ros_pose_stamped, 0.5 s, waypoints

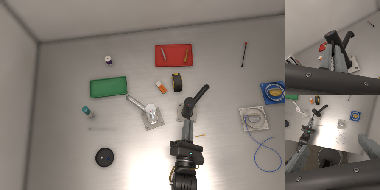R 475 -24 600, 32 19 -93, 50 -86 0, 110. L 552 238 122, 100 -8 1, -6 -78 -63, 7. Base. Camera 324 313 976, 36 10 -93, 6 -99 -9
right_pose: {position: {x: 0.4752, y: -0.0240, z: 0.6002}, orientation: {x: -0.947, y: -0.257, z: -0.185, w: 0.050}}
right_gripper: {position: 0.1100}
left_pose: {position: {x: 0.5515, y: 0.2377, z: 0.1220}, orientation: {x: -0.655, y: 0.260, z: -0.678, w: 0.209}}
left_gripper: {position: 0.0067}
base: {forward: 0.0000, left: 0.0000, turn_left: 0.000}

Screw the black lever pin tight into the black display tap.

right_pose: {position: {x: 0.4749, y: -0.0235, z: 0.6002}, orientation: {x: -0.947, y: -0.257, z: -0.185, w: 0.050}}
left_pose: {position: {x: 0.5512, y: 0.2386, z: 0.1218}, orientation: {x: -0.422, y: 0.560, z: -0.472, w: 0.534}}
left_gripper: {position: 0.0000}
base: {forward: -0.0001, left: 0.0000, turn_left: 0.000}
